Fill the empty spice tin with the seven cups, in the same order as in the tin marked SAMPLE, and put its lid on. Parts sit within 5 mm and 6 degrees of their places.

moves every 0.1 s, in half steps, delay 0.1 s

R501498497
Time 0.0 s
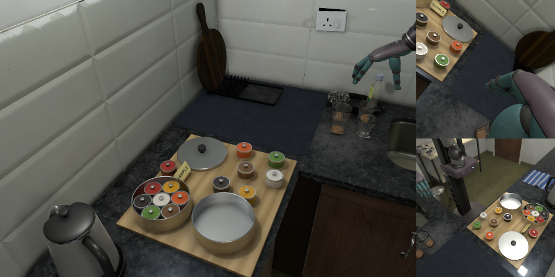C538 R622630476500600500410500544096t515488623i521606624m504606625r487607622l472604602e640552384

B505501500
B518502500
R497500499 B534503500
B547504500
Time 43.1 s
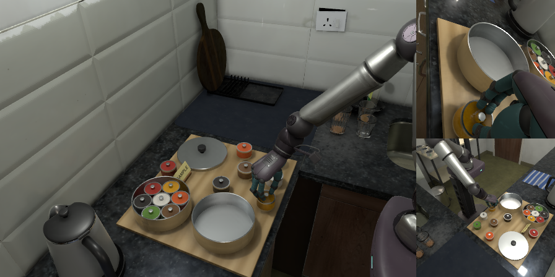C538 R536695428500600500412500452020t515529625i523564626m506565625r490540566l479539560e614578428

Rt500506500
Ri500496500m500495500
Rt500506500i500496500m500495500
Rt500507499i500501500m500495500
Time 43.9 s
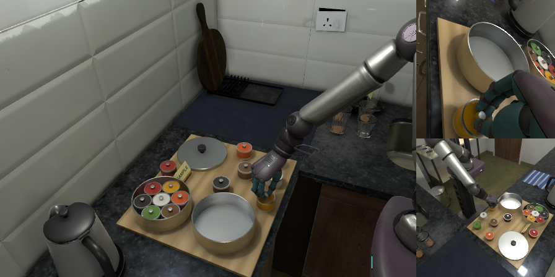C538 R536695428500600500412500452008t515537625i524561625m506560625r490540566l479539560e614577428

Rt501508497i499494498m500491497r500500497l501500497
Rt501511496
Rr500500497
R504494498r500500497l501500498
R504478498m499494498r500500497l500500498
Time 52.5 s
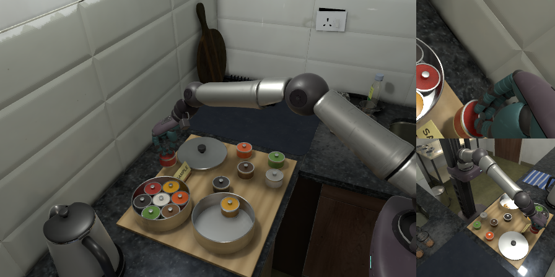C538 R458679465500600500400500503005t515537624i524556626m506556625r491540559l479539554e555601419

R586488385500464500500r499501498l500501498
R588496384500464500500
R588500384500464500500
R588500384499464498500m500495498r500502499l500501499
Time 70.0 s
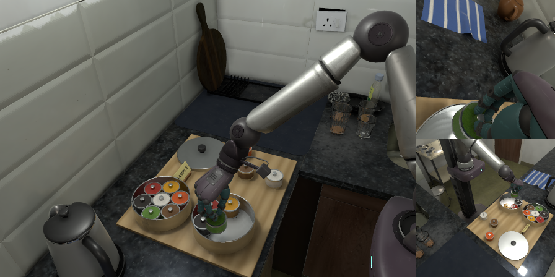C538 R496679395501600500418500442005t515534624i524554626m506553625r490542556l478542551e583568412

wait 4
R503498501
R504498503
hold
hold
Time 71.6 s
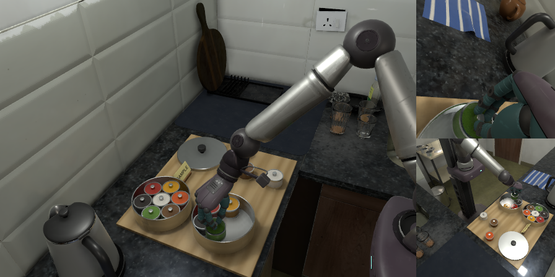C538 R496687394499600497418497442005t515534624i524554626m506553625r490542556l478542551e581574417

R499544498
R500526500
hold
hold
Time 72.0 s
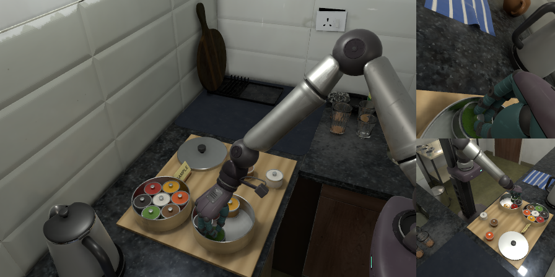C538 R496694394499600497418497442004t515534624i524554626m506553625r490542556l478542551e578580421

Rt501512497m500498499r499501500
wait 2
Rt501506498i499496498m500498499
R500500500t500499500i500499500m500499500r501500500
R500498500t500497500i500502500m500502500
R502494499t500496500i500504500m500504500
R502478499t500493500i500513500m500511500r500499502l500499501
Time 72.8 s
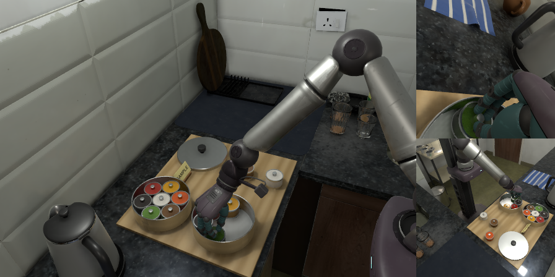C538 R495694394499600497418497442008t515532624i524555626m506554625r490543556l478542551e578580421

R505460504500502500500i499511499l500499504
R514446527502506499500t500499500i500506499r500498506l500499503e525460475
R526446554502508499500t500502500r500499504l501499505e540460481
R539462586502510499500i500498500l500500503e549474499
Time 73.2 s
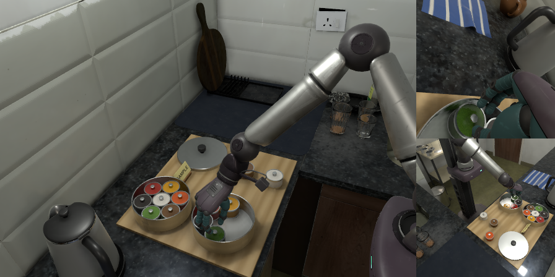C538 R496688396499600497417498444023t515527624i524566625m506564625r491541560l478540554e580577419

R547480606500510500500r499500502l500500503e553492515
R552494620500510500500
R554498623500508500500r500500502
R554500623502508499500r500500502l501500501
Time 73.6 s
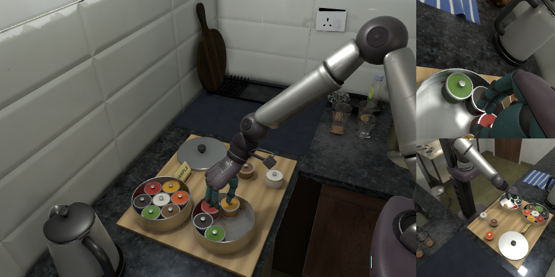C538 R502685411499600498414498448021t515529624i524564625m506565625r490541563l478540558e589574420

R555502622502510499500r500500502
R555502622502510499500r500500502
R555500622502510499500l500499501
R554500623502510499500r500499501
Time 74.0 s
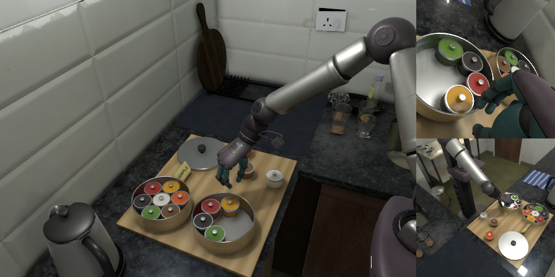C538 R512685435499600498411499454021t515529624i524564625m506565625r490541565l479540559e596576425

R553502621502510499500
R553510617502510499500
R546520605502508499500
R535530574502508499500
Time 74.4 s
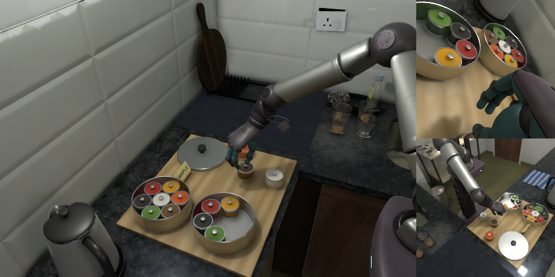C538 R520686455500600499409499459021t515529624i524564625m506565625r490540566l478539560e602581430

R520536542
R508528516
hold
hold
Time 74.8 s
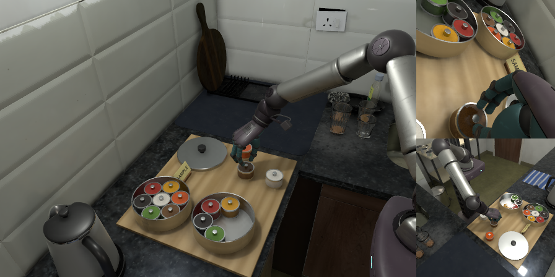C538 R524691463500600499408500461021t515529624i524564625m506565625r490540566l478539560e603586434

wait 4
R500498496
hold
hold
hold
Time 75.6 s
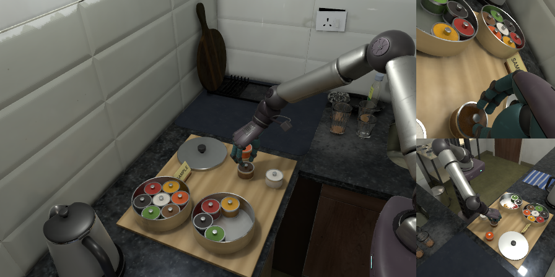C538 R524692463500600500408500461021t515529624i524564625m506565625r490540566l478539560e603587434

hold
R501508497
R501516497
R501524497
R502522499
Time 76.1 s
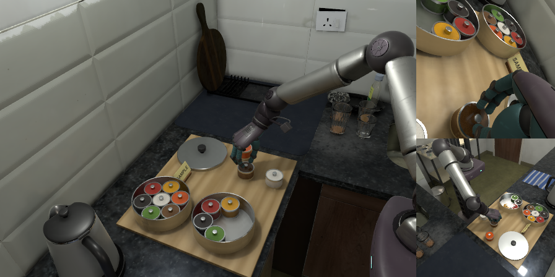C538 R524693463500600500408500461021t515529624i524564625m506565625r490540566l478539560e603587434

R502516499
hold
hold
R501502497t500504500i500496500m500496500
hold
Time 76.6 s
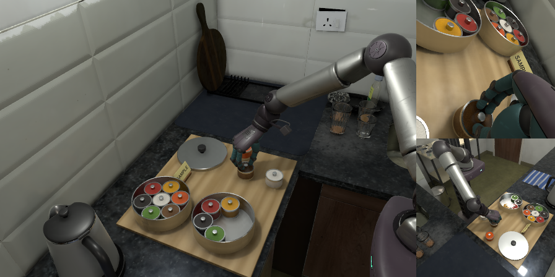C538 R524695463500600500408500461020t515529624i524564625m506565625r490540566l478539560e602589435

Rt500505500i500496500m500496500
Rt500505500i500495500m500495500
Rt500506500
Rt500505500m500495500
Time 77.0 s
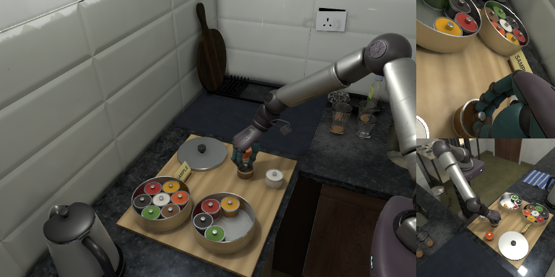C538 R524695463500600500408500461012t515532625i524559625m506560625r490540566l478539560e602589435

Rt500506500i500501500m500495500
Rt500507500m501500500
Rt500503499i500498499m500499499
Rt500507497i499495499m500496498r500500499l501500499
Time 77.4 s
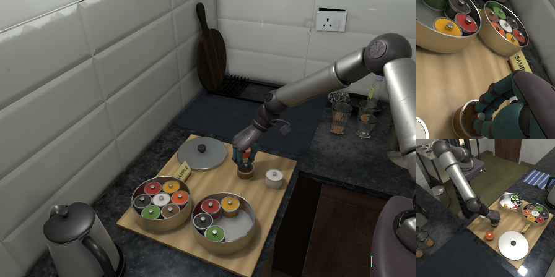C538 R523695463500600500408500461007t515535626i524559626m506557626r490540566l478539560e602589435

Rt501510496i499493498m499493497r500500497l501500497
Rt501513496i499493498m499492497
R501500497m499494497r500500497l501500497
R501484497r500500497l501501497
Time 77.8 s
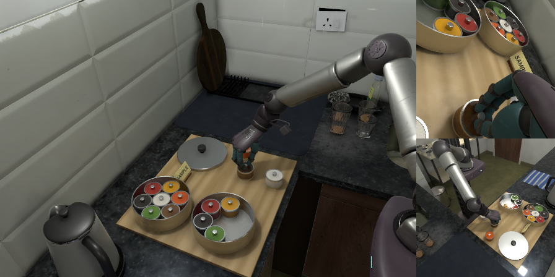C538 R523695463500600500408500461005t515536625i524557625m506555625r490540564l479539557e602589435

R501464497500498500500t501512496
R500430491501496502500t501510496i498495498m500496498r500500497l500500498
R499406480501494502500t501508498m500497499r500501497l500500498
R492404450500492500500t501509497l500500498
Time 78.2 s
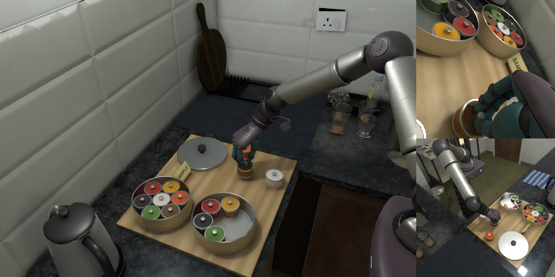C538 R523691463500600500408500460004t515537624i524557625m506555625r490540560l479540554e603586434

R484418418500492500500t501510497m500496498r500501498l500501498
R478446390500492500500t501512496i499494498r500501498
R475470375500492500500m500495498l500501499
R474488369500492500500r500501499l500501499
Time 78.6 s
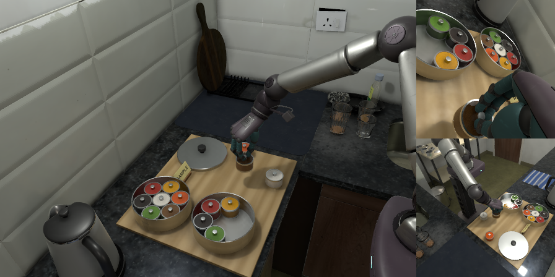C538 R521677452500600500410500456005t515537625i524558625m506555625r490541557l479541552e604575426

R474496369500492500500r499501499
R474498369500492500500e479466461
R474498369500492500500
R474498369500492500500
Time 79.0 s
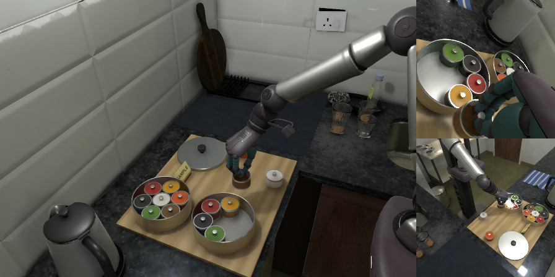C538 R517676430500600500412500452004t515537624i524557625m506555625r490542556l478542551e602569419

R474500369498492501500
R476502373498492501500
R479506382500494500500
R484514409500494500500
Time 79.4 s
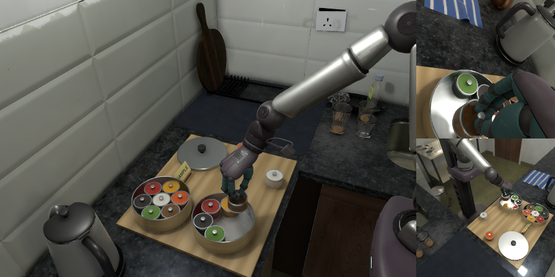C538 R512676409500600500414500448004t515537624i524557625m506555625r490542556l478542551e598565413

R490520438
R495518469
hold
hold
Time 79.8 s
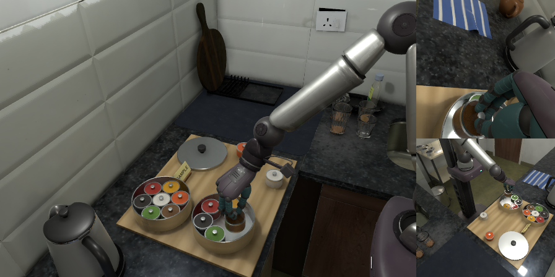C538 R510679396500600500416500446004t515537624i524557625m506555625r490542556l478542551e594565412

hold
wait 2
R503498501
R504498503
hold
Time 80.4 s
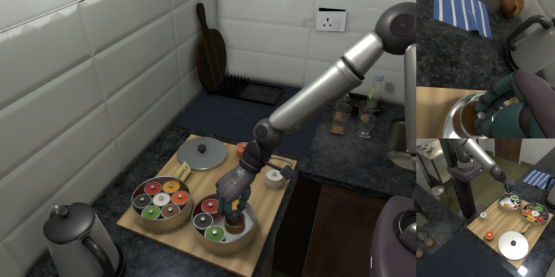C538 R510679396500600500416500446004t515537624i524557625m506555625r490542556l478542551e593565412

hold
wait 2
R504504500
R507510501t500511496i499493498r500501499
R509528500
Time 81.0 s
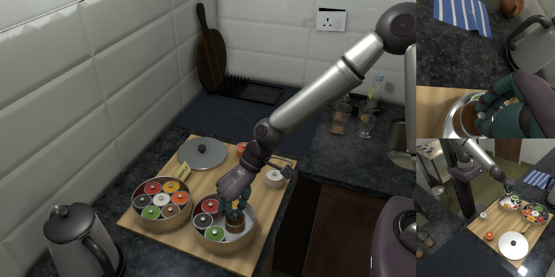C538 R510679396500600500416500446004t515537624i524557625m506555625r490542556l478542551e594565412

R507544501
R504560498
R501566497
R501558497
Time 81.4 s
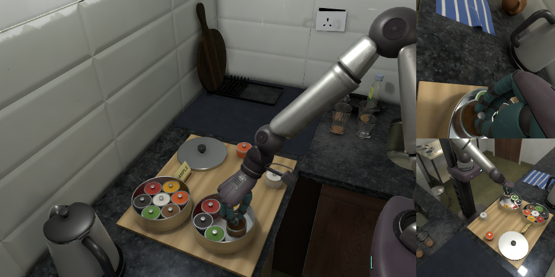C538 R511686396500600500416500446004t514537624i524557625m506555625r490543556l478542551e592569417

R501544497
R501526497
hold
hold
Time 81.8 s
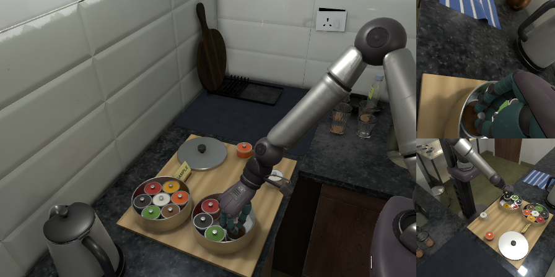C538 R511694396500600500416500446004t514537624i524557625m506555625r490543556l478542551e589575422

hold
R502500499t500506498i499497499m500498499
R502498499t500501500i500501500m500500501
Rt500498500i500502500m500502500
R502494499t500496500i500504500m500504500
R502476499t500493500i500507500m500509500r500499502l500499501
R503456505500502500500m500509500r500498506l501497503
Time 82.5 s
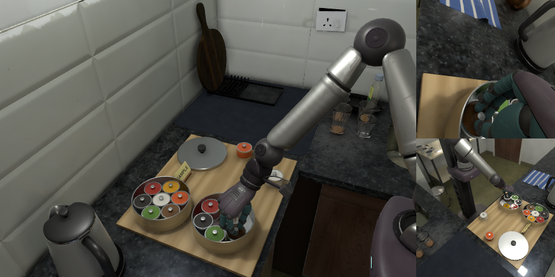C538 R511694396500600500416500446009t514534624i524559625m506557625r490543556l478542551e589575422

R507444535500506500500t501497500i499504500m500505500r500499504l501498505
R515448571500510500500i499501500r500499503
R519464610500512500500r500499505l500500502e539486497
R523482630500512500500m501500500l500500502e534504514
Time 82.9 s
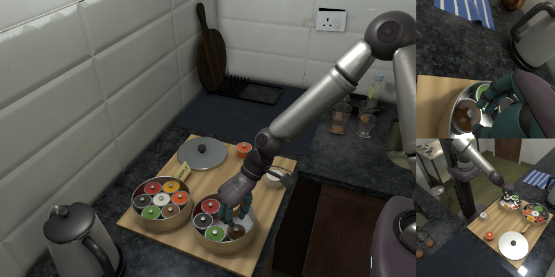C538 R511687401500600500414500448021t515529624i524565625m506565625r490541560l479539555e593570418

R524494641500512500500r500500504e528516524
R526500644500512500500l500500502e525524530
R526500644500512500500
R526500644500510500500r500500501l501500502
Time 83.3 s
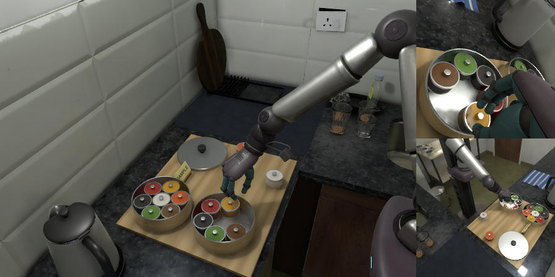C538 R515685423500600500411500455020t515529624i524565625m507564625r490540565l478539557e599572421

R525502643500510500500
R524502644500512500500
R524500644502512499500
R524500644502512499500
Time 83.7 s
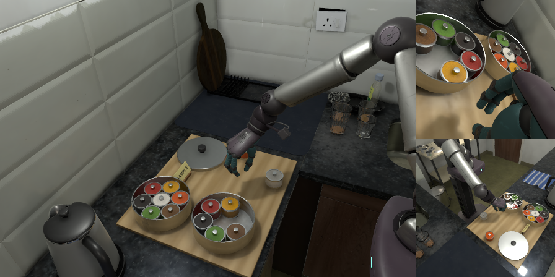C538 R518685447500600499408500460020t515529624i524565625m507564625r490540566l479539559e601578427

R525500643502512499500
R524502641500512500500
R524508636501512502500
R522516624501510502500
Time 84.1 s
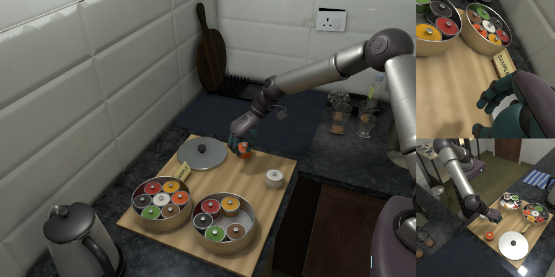C538 R522685472500600500406500467020t515529624i524565625m507564625r490540566l479539559e601586434

R517528593503510501500
R511536555
R505530522502504499500
hold
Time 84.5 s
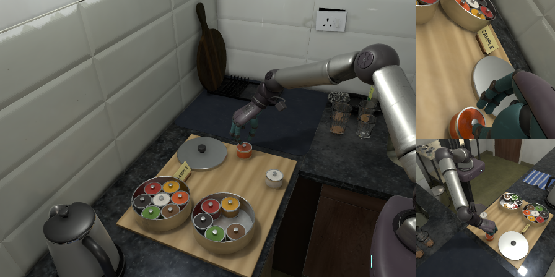C538 R525689490500600500404500472020t515529624i524565625m507564625r490540566l479539559e599597439

hold
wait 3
R500498496
hold
hold
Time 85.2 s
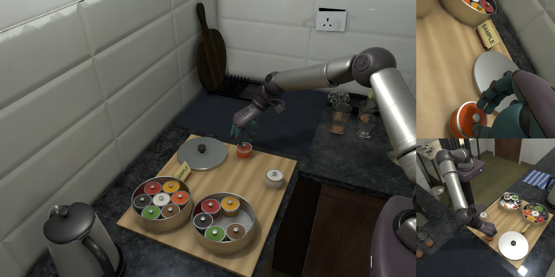C538 R525692491500600500404500473020t515529624i524565625m507564625r490540566l479539559e599599440

R500496496
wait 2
R501498497
R501500497
R501508497
R501518497
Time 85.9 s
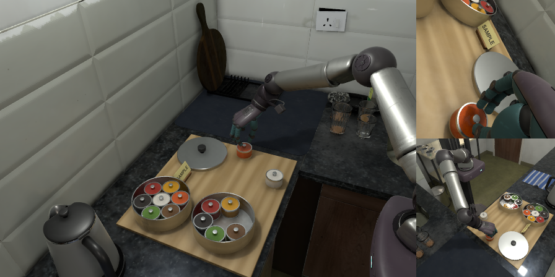C538 R525691490500600500404500473020t515529624i524565625m507564625r490540566l479539559e599599440

R501524497
R499522498
R499514498
hold
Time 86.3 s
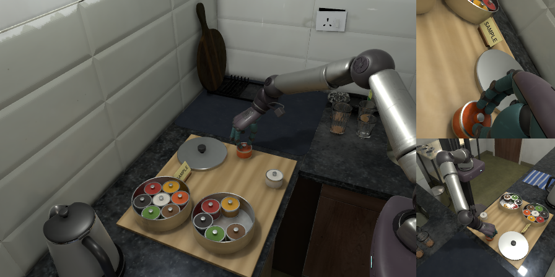C538 R525695490500600500404500473020t515529624i524565625m507564625r490540566l479539559e598601441

hold
Rt500505500i500495500m500495500
hold
Rt500506500i500494500m500495500
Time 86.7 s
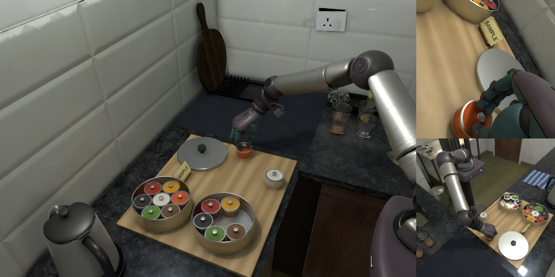C538 R524695490500600500404500473017t515530625i524562626m507562626r490540566l479539559e598601441

Rt500506500i500494500m500494500
Ri500494500m500495500
Rt499506500i500494500m500494500
Rt500504499i500498499m500499499
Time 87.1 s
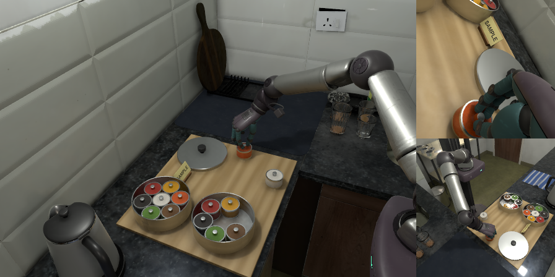C538 R524695490500600500404500473008t516534625i524557626m507557626r490540566l479539559e598601441

R503504496t500508497i499497498m499497498r500500499l500500499
Rt501513495i498495497m499496497r500500497l500500497
Rt501514495i498493497m499495497
R501500497t501512496m500495498r500500497
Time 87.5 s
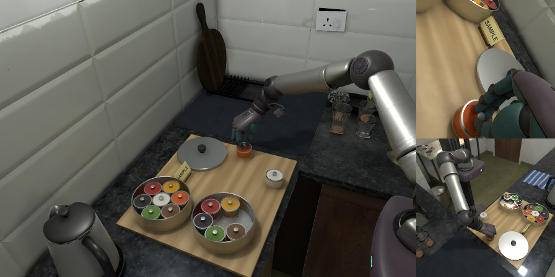C538 R525695490500600500404500473005t515536624i524557625m506556625r490540564l479539557e598601441

R501484497r500500497l501501498
R500462496500498500500l501501498
R500426491500494500500r500500497l501501498
R500402478500492500500r500500497l500500498
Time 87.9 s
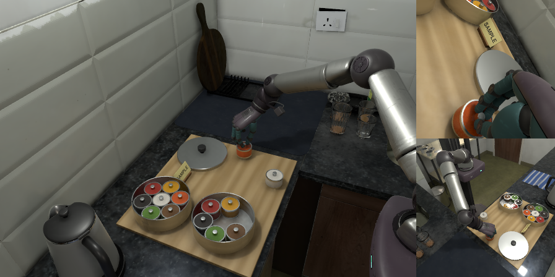C538 R524693490500600500404500472005t515536624i524556625m506556625r490540561l479540555e598600440

R496402446500492500500
R492420412500492500500r500501497l500500498
R489448384500492500500
R487472371500490500500
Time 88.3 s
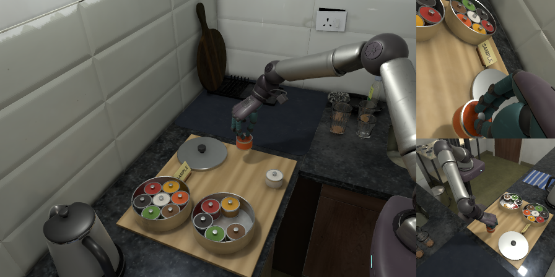C538 R524678481500600500405500468005t515536624i524556625m506556625r490540558l479540552e600589435

R486488365498490501500r500501499l500501499
R485494363498490501500
R486498363500492500500
R486498363500492500500r499501499l500501499
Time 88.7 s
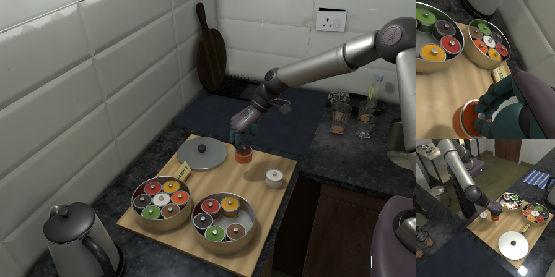C538 R521676459500600500407500462005t515536624i524556625m506556625r490541557l478541551e603577427

R486498363500492500500
R486498363500490500500
R486498363500490500500
R487498364498490501500
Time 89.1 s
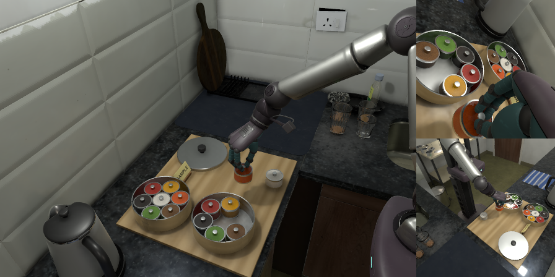C538 R519676436500600501409500458005t515536624i524556625m506556625r490542556l478542551e604569420

R486502370498490501500e483472464
R488506379500492500500e480478470
R491514405500494500500e480490483
R495520435500496500500
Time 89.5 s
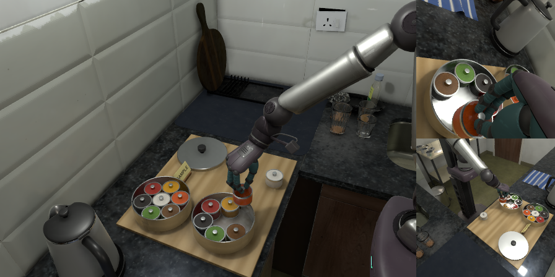C538 R517676415500600501412500453005t515536624i524556625m506556625r490542556l478542550e602564414

R498518467
hold
hold
hold
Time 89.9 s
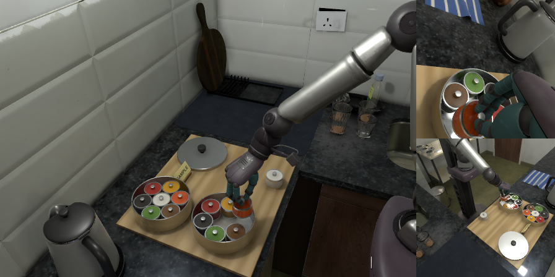C538 R516679409500600500412500452005t515536624i524556625m506556625r490542556l478542550e600565414

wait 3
R503500501
R504500503
hold
hold
R502498499
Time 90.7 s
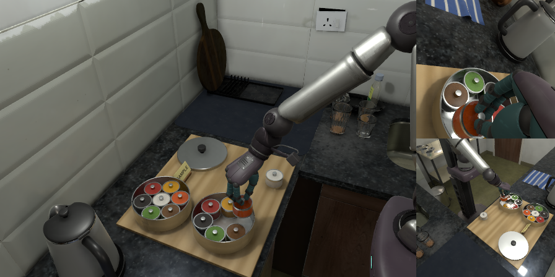C538 R516679409500600500412500452005t515536624i524556625m506556625r490542556l478542550e600565414

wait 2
R503502501
R504508503
R505526502
R504544500
R504560498
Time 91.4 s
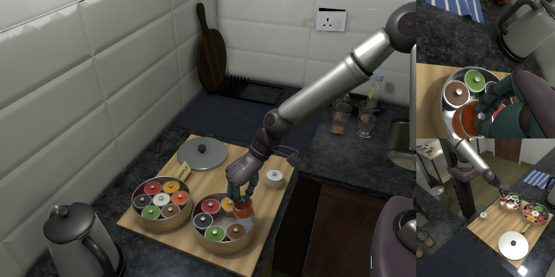C538 R516681410500600500412500452005t515536624i524556625m506556625r490542556l478542550e600566415

R503566496
R504558498
R504546498
R502526499
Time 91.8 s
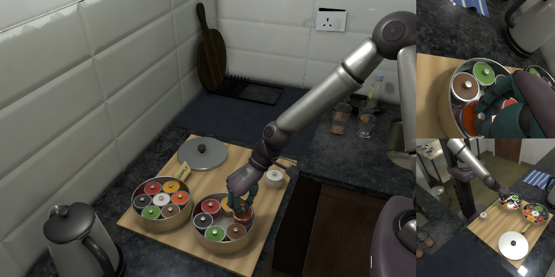C538 R517690410500600500412500452005t515536624i524556625m506556625r490542556l478542550e597573422

hold
R502502499500500500500
hold
R502500499
hold
Rt501506499i499496499m500497499
Rt500501500i500500501m500499500
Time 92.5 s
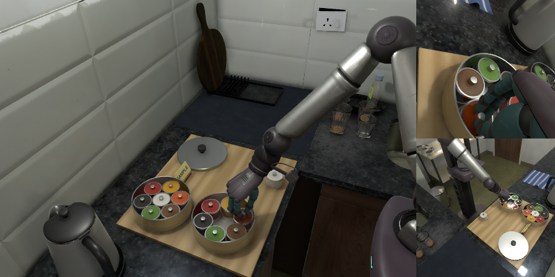C538 R517694410500600500412500452006t515535625i524557626m507556626r490542556l478542550e596575425

R502498499t500498500i500502500m500502500
R502498499t500496500i500504500m500504500
R502486499t500493499i500508499m500509499r500499502l500499501
R502468499500502500500t500493500i500508500m500509500r501497503l501498505
R510452511500504500500t500497500i500505500m500505500r500499506l500499504
R527446533500508500500i500501500r500499504l501498504
